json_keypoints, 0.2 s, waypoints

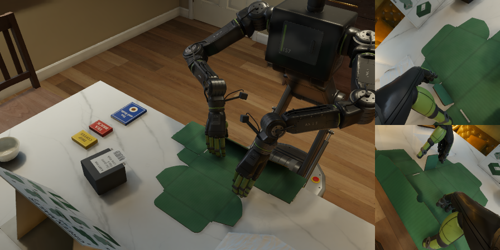R 497 -65 774, -18 14 -97, 89 44 -10, 83, tips 17 -5 124, 21 92 126, 5 95 124, -12 90 121, -28 91 108. L 620 109 807, -22 1 -98, -96 18 22, 96, tips 15 10 124, 21 -104 125, 4 -103 125, -12 -104 122, -28 -102 103. Base. Camera 1386 457 1713, -61 -48 -64, -62 78 1
{"right": {"points": [519.3, -81.2, 890.7, 451.5, -87.3, 779.3, 543.3, -41.9, 768.5], "thumb": [17.4, -4.7, 123.7], "index": [21.0, 91.6, 125.7], "middle": [4.6, 95.1, 124.1], "ring": [-12.3, 89.6, 121.4], "little": [-27.9, 91.0, 108.1]}, "left": {"points": [646.1, 107.9, 923.6, 563.9, 119.3, 819.3, 675.2, 98.7, 793.8], "thumb": [15.0, 9.9, 123.7], "index": [21.0, -103.6, 124.9], "middle": [3.8, -103.5, 125.1], "ring": [-12.4, -104.4, 122.0], "little": [-28.1, -102.4, 103.2]}, "base": [0.0, 0.0, 0.000]}

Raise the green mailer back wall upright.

{"right": {"points": [518.3, -82.1, 876.5, 455.3, -85.4, 765.4, 533.7, -46.9, 754.6], "thumb": [15.4, 4.0, 124.7], "index": [21.0, 92.0, 125.6], "middle": [3.4, 94.9, 125.0], "ring": [-13.0, 89.8, 121.5]}, "left": {"points": [646.7, 107.6, 922.3, 564.5, 119.0, 817.9, 675.9, 98.6, 792.6], "thumb": [14.8, 10.4, 123.8], "index": [20.9, -103.5, 124.9], "middle": [4.0, -103.8, 125.9], "ring": [-12.4, -104.5, 122.0]}, "base": [-0.1, -0.1, -0.001]}
